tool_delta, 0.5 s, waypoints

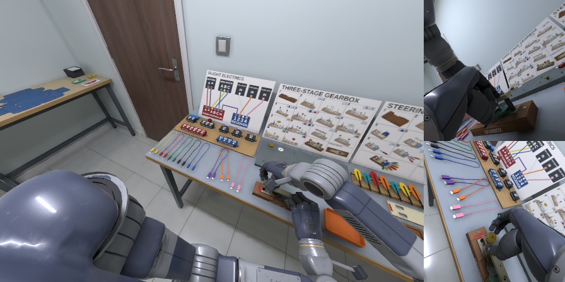R 212 492 272, 1 100 -1, -21 2 98, 28, tips 14 25 125, 24 68 125, 7 68 125, -10 42 57, -22 41 52. L 306 503 216, 10 54 84, -6 84 -53, 0, tips 21 -44 80, 17 -49 125, 6 -43 74, -10 -40 66, -22 -38 60. Base. Camera 573, 0 70 71, 100 0 0

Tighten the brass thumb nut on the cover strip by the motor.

R500501500499500386502t501499500i500501500m500501500r500499506l500499506 L498505505499499501500t501499501i502512495m500500501r500500500l500500501 B500500500
